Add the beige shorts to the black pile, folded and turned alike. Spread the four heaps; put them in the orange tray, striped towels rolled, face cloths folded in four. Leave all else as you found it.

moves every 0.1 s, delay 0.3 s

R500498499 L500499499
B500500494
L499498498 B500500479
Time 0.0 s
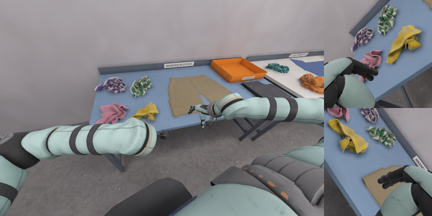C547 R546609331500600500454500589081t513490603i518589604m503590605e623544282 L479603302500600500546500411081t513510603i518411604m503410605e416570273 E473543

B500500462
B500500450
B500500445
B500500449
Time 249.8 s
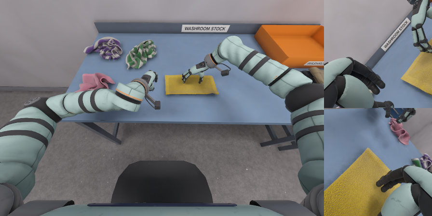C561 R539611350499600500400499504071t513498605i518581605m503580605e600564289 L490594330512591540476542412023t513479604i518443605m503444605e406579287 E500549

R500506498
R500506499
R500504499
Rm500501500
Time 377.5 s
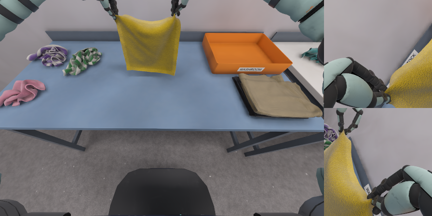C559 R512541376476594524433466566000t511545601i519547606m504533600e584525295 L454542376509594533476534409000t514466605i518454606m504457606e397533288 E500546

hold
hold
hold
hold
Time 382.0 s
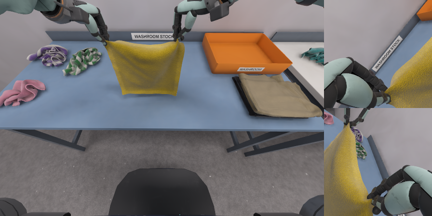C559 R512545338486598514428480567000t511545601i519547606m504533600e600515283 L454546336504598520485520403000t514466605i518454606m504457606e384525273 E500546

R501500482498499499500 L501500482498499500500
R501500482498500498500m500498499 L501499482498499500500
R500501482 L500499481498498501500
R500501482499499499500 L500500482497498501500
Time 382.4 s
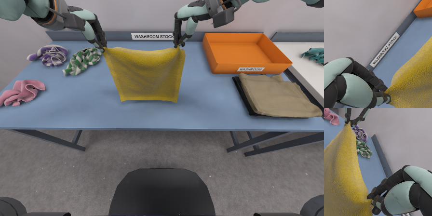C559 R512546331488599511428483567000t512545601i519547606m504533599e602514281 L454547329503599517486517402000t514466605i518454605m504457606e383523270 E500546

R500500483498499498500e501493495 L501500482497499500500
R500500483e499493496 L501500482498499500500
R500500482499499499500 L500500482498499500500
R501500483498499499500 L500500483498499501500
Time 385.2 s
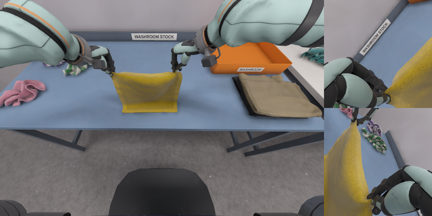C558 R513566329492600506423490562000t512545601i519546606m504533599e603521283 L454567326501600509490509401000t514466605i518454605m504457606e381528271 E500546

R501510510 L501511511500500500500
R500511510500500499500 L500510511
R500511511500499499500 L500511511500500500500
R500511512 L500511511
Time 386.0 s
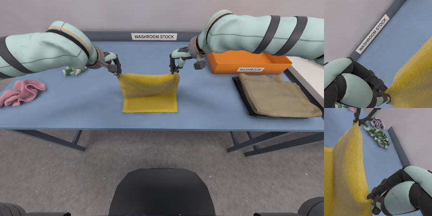C558 R513577340493600505421492561000t512545601i519546606m504533599e599528289 L454578337501600508489508401000t514466605i518454605m504457606e384536276 E500546

R500512512500499499500 L500512512500500500500
R500511512 L500511512
R501511511e492508506 L500511512
R501511511e492508506 L500511511500500500500
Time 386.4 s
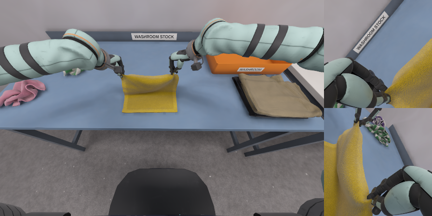C558 R513583346494600504421492560000t512545601i519546606m504533599e597533291 L454584342501600508489508401000t514466605i518454605m504457606e386540279 E500546

R500511512501499500500 L500511511e507506507
R500512512 L501511512
R501511512500500500500 L501511512500500500500
R500512512 L500512512
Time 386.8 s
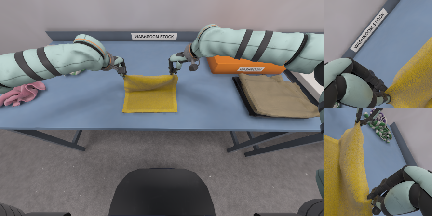C559 R513589351494600504420493559000t512545601i519546606m504533599e594536293 L454589348501600507489507401000t514466605i518454605m504457606e388544281 E500546

R500512513500499499500 L500512513
R500512513 L500512513500500500500
R501512512 L500512512
R501512512 L500512513
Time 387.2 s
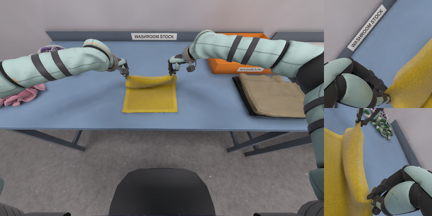C559 R513595357495600504419494559000t512545601i519546606m504533599e590541296 L454595354501600507489507401000t514466605i518454605m504457606e390547284 E500546

R500512513 L500512513500499500500
R500512513 L501512512
R500512512500499499500 L501512513500500500500
R501512512 L501511513
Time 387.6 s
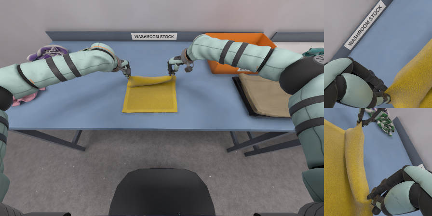C559 R513600363495600503419494558000t512545601i519546606m504533599e586547298 L454601360501600506489506401000t514466605i518454605m504457606e394551286 E500546

R500509510 L500508510
R500505508 L500505508500500500500
R501503507 L500504507
R500504506500500499500 L500504507500500500500
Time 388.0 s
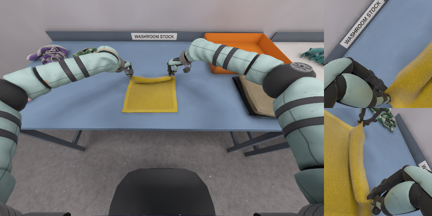C559 R513607370496600503418495557000t512545601i519546606m504533599e580552299 L454608367501600505490505401000t514466605i518454605m504457606e398555289 E500546

R500505507 L501504507
R500505507 L501504507
R500504506 L500504507500500501500
R501503506 L500504506499500501500
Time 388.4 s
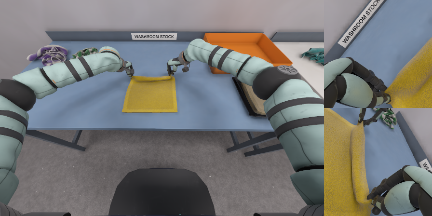C559 R513610374497600502418496557000t512545601i519546606m504533599e575555301 L454610370501600504490504401000t514466605i518454605m504457606e400557290 E500546

R501503505500500499500 L501503505
R500503503 L501502504
R500502502 L500502503
R500502502 L500502503
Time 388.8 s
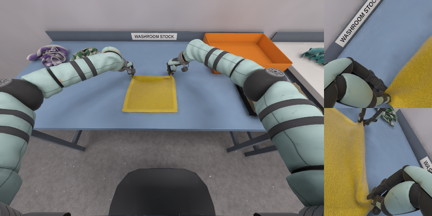C559 R513613377497600502418496557000t512545601i519546606m504532599e570558301 L454613374500600503490503401000t514466605i518454605m504457606e404559292 E500546

R501502503 L500502503
R501502502 L501502503
R500500500 L501501501
hold
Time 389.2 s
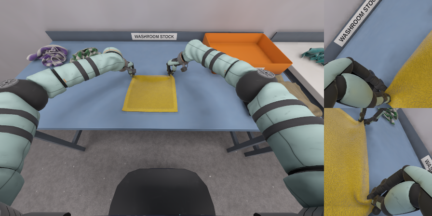C559 R513614379497600502418497557000t512545601i519546606m504532599e566559301 L454615376500600503490503401000t514466605i518454605m504457606e406560293 E500546

hold
hold
L500498499
hold
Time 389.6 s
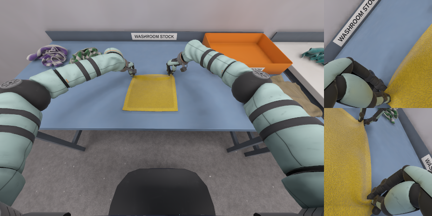C559 R513615380497600502418497557000t512545601i519546606m504532599e563560302 L454616377500600503489503401000t514466605i518454605m504457606e407561293 E500546

R501498496
hold
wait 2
Rt506524483i496473485m500499500 Lt504464477i498524486m500513491
Rt503508494i498487493m499510503 Lt502480489i499511494m499502496
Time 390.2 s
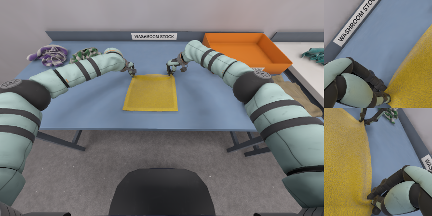C559 R513615380498600502418497557000t512545601i519546606m504532599e564560301 L454616377500600503489503401000t514466605i518454605m504457606e407561293 E500546

Rt501484502i499508499m499521505 Lt499505498i500492499m499487499
Rt501473504i499518500m499530506 Lt499518500i500483500m500481499
Rt501466505i498518499 Lt499521500i500482500m500482499
Rt500464504i497515498 Lm500488500
Rt500486501i499505499m500508501 Lt500508500i500495500m500496500
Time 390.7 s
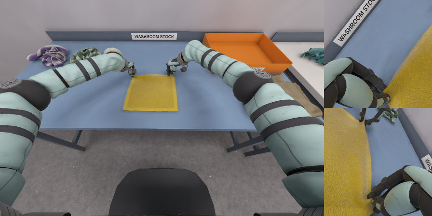C559 R513615380498600502418497557000t512545599i519549606m504536597e564560301 L454616377500600503490503401004t514467603i518451605m503450605e407561293 E500546

Rt500498500i500499500 Lt500501500i499500500
Rt499504500i501497501 Li500501500
hold
Rt500502500
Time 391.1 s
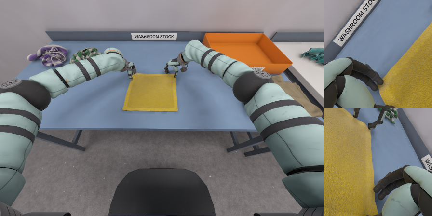C559 R513615380498600502418497557041t513511604i517566605m503563605e564560301 L454616377500600503490503401038t513486604i518435605m503436605e407561293 E500546

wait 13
R501495497 L500495499
R501492497 L500492499
R501490498 L500491498
R501490498 L500491498
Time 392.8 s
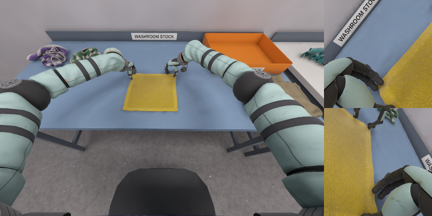C559 R513615380498600502418497557036t513515604i518563606m503563605e564560301 L454616377500600503490503401036t513485604i518436605m503436605e407561293 E500546

R501491497 L500491499
R501491497 L500491499
R501491498 L500491498
R501491498 L500490498
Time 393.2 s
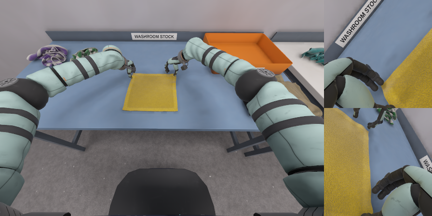C559 R513612380498600502418497557036t513515604i518563606m503563605e565559302 L454613377500600503490503401036t513485604i518436605m503436605e406559293 E500546

R501492497 L500490499
R501492497 L500491499
R501494498
hold
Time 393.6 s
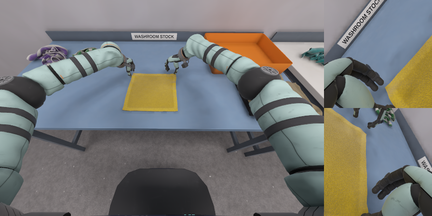C559 R513609380498600502418497557036t513515604i518563606m503563605e566557302 L454609377500600503490503401036t513485604i518436605m503436605e405557293 E500546

hold
R501498492500507500500t500497500i500503500m500503500e510493499 L500498493500499500500t500504500i500497500m500497500
R501498485500514500500i500504500 L501498487
R501498481499516500500t500497500m500503500 L501498485500498500500
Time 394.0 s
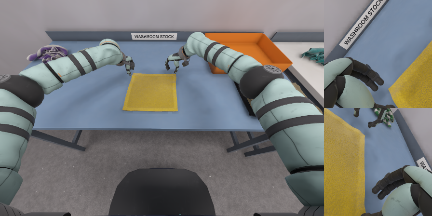C559 R513607380498600502418497557036t513515604i518563606m503563605e567556302 L454607377500600503490503401036t513485604i518436605m503436605e405557293 E500546

R501498482499515500500 L501499486499498500500
R501499483499515500500 L501499486499498500500
R501499483499515500500 L501499486
R501498483499515500500 L501499487499499500500
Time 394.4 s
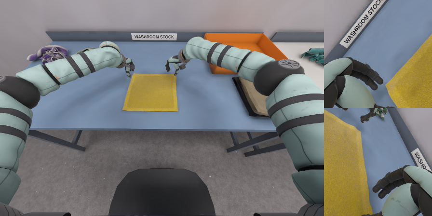C558 R513608375498600502429497570041t513513604i518566606m503566605e575550301 L454608373500600503492503400041t513488604i518434605m503434605e403556292 E500546

R500498483499516500500 L501499486499498500500e497496499
R500499483499516500500 L501498486499498500500
R501499483499516500500e497489500 L501498486499498500500
R501498484499516500500 L501498486
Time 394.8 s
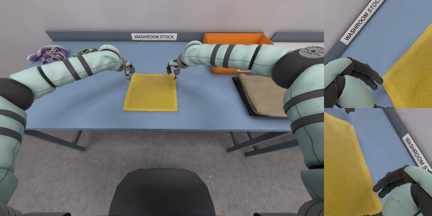C558 R514608368499600502447498585042t513512604i518567606m503567605e579542300 L454608367500600502494502400042t513488604i518434605m503433605e400556290 E500546

R501498484499515500500 L500498487499499500500
R501499483499515499500 L501499487499498500500
R500499484500516499500 L502499486
R500498484500516500500 L501499486499498500500
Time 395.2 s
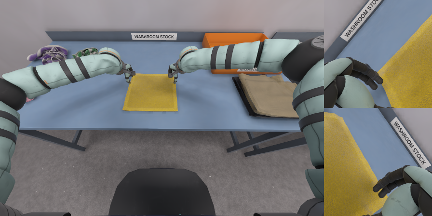C559 R514608362499600501469499595042t513512604i518567606m503567605e579537299 L455608361500600501497501400042t513488604i518434605m503433605e397554289 E500546

R501499485499514500500 L501499487
R500503490499508500500 L501503491
R499507494499503500500 L501507496
R500509497 L502508498
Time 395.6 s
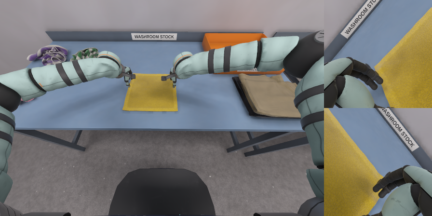C559 R514608355500600501492499600042t513512604i518567606m503567605e578534300 L455608356500600500499500400042t513488604i518434605m503433605e395554287 E500546

R500508498 L502508498
R500508498 L501508497
R500508497 L501507497
R500507497 L501506498
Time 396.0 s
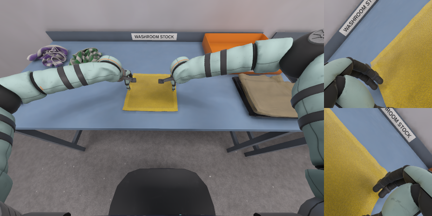C558 R514611352500600500500500600042t513512604i518567606m503567605e576535300 L455611354500600500500500400042t513488604i518434605m503433605e395555287 E500546

R500506499 L500506499
R500505499 L500506499
R501505499 L501505499
hold
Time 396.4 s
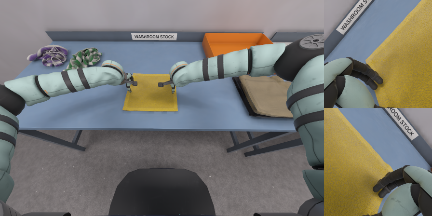C558 R514615351500600500500500600042t513512604i518567606m503567605e576538301 L456615353500600500500500400042t513488604i518434605m503433605e395557287 E500546

hold
Lm500500501
hold
Rt500503500i500497500m500498501 Lt500496501i500502501m500502501
